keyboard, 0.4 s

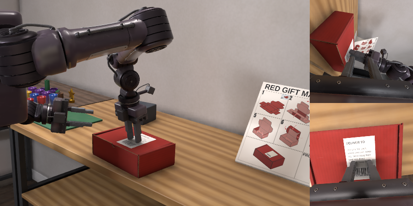R -56 451 1208, 12 99 12, 69 0 -72, 29. L -210 397 1234, 98 12 14, 10 -99 10, 33. Base. Camera 543, 1 26 96, 100 -3 0

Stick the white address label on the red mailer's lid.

R> a21 f4 s20 L> a1 s1
